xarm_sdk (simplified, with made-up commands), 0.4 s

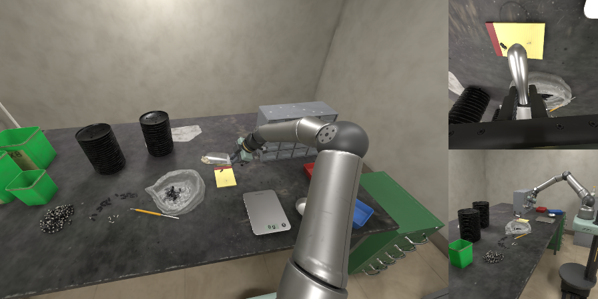R 662 -11 172, 24 52 -82, -96 2 -26, 17. Base. Camera 16 134 789, 76 -13 -64, -17 -99 0
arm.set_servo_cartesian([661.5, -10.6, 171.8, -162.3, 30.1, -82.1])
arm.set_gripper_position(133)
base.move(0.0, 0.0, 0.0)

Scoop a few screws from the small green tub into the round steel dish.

arm.set_servo_cartesian([661.6, -9.3, 172.0, -162.3, 30.1, -82.1])
arm.set_gripper_position(0)
base.move(0.1, 1.7, 0.0)
